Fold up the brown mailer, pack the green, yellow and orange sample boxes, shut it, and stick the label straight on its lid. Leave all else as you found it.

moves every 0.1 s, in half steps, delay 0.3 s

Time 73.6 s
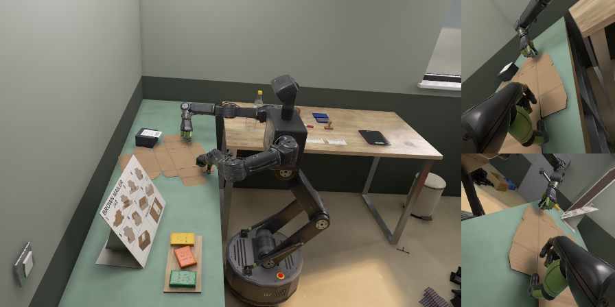C530 R457777763504598479518479404022t517521607i517572607m506544574r490540566l479539560e518725780 L487776682490598518549520415022t517479606i517428608m506456574r490460566l479461560e523710582

hold
hold
hold
hold
hold
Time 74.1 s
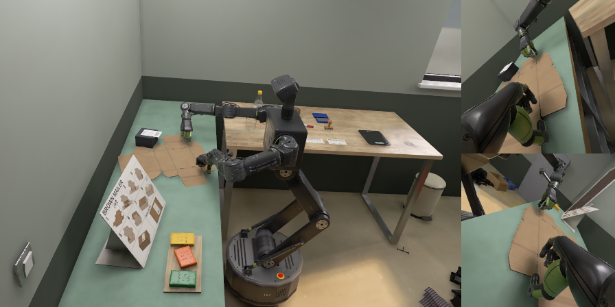C530 R457777763504598479518479404022t517521607i517572607m506544574r490540566l479539560e518725780 L487776682490598518549520415022t517479606i517428608m506456574r490460566l479461560e523710582

hold
hold
hold
hold
hold
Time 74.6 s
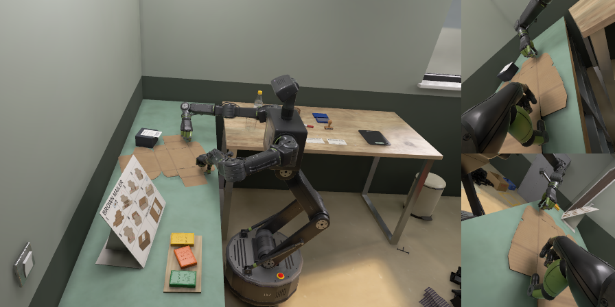C530 R457777763504598479517479404022t517521607i517572607m506544574r490540566l479539560e518725780 L487776682490598518549520415022t517479606i517428608m506456574r490460566l479461560e523710582

hold
hold
hold
hold
hold
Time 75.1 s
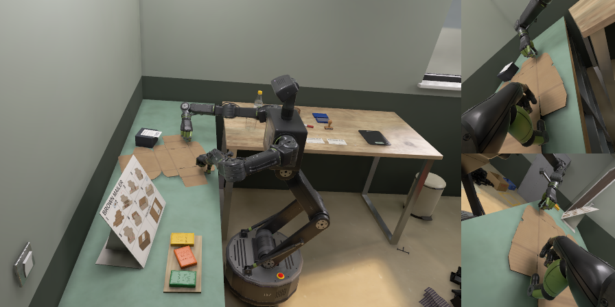C530 R457777763504598479517479404022t517521607i517572607m506544574r490540566l479539560e518725780 L487776682490598518549520416022t517479606i517428608m506456574r490460566l479461560e523710582

hold
hold
hold
hold
hold
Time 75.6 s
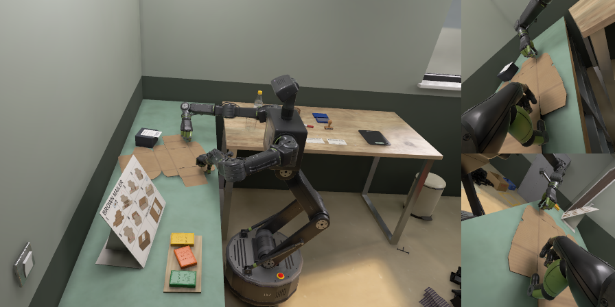C530 R457777763504598479517479404022t517521607i517572607m506544574r490540566l479539560e518725780 L487776682490598518549520415022t517479606i517428608m506456574r490460566l479461560e523710582

hold
hold
hold
hold
hold
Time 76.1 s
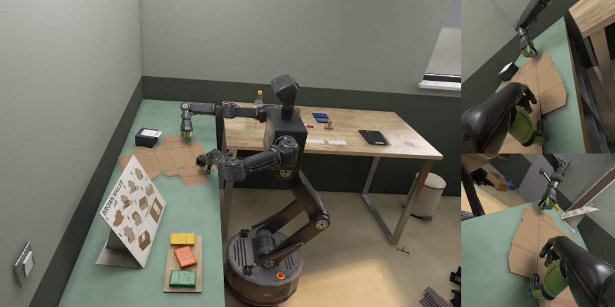C530 R457777763504598479517479404022t517521607i517572607m506544574r490540566l479539560e518725780 L487776682490598518549520415022t517479606i517428608m506456574r490460566l479461560e523710582

hold
hold
hold
hold
hold
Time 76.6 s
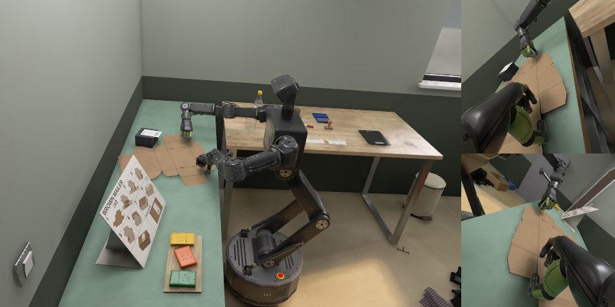C530 R457777763504598479517479404022t517521607i517572607m506544574r490540566l479539560e518725780 L487776682490598518549520415022t517479606i517428608m506456574r490460566l479461560e523710582

hold
hold
hold
hold
hold
